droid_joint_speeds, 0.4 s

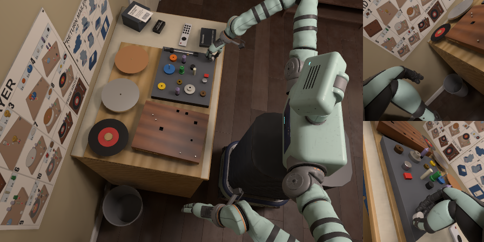R joints 25 120 -35 121 127 -23 -15, 443 -384 57, 0 0 -100, 86 51 0, 10, tips 13 27 104, 20 49 106, 5 50 105. L joints 52 132 -33 133 112 -50 55, 430 358 192, 0 0 -100, -100 0 0, 81, tips 13 10 103, 18 -89 104, 3 -90 105. Torso joints 149. Base. Camera 521 422 1095, 2 -39 -92, -99 -16 4

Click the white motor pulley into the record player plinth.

[0.32, 0.07, -0.19, 0.03, 0.13, -0.14, 0.01, 1.00, 0.000, 0.000, 0.000, 0.001, -0.005, -0.001, 0.000, -0.003, 0.000, 0.00, 0.00, -0.01, 0.00, 0.00, 0.01, 0.00, 0.00, 0.000, 0.000, 0.000, 0.000, 0.000, 0.000, 0.000, 0.000, 0.000, 0.001, 0.000, 0.000, 0.000]
